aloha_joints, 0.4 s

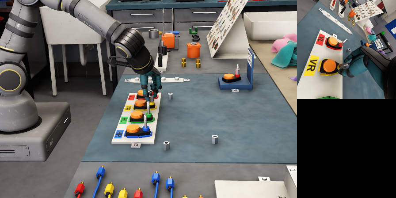R joints -25 18 -37 109 56 56 -101, 478 45 45, 0 -1 -100, 52 85 -1, 14, tips 12 20 105, 13 58 105, 5 36 62. Torso joints 469. Base. Camera 574 -1055 469, -9 93 -37, 100 8 -4
[-0.445, 0.309, -0.652, 1.898, 0.986, 0.982, -1.762, 0.18, 0.012, 0.020, 0.105, 0.013, 0.058, 0.105, 0.005, 0.036, 0.062, 0.469, 0.000, 0.000, 0.000]

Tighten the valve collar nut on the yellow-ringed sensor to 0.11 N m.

[-0.253, 0.670, -0.510, 1.368, 0.796, 1.650, -2.383, 0.18, 0.013, 0.020, 0.105, 0.013, 0.058, 0.105, 0.005, 0.037, 0.062, 0.470, 0.000, 0.000, 0.000]
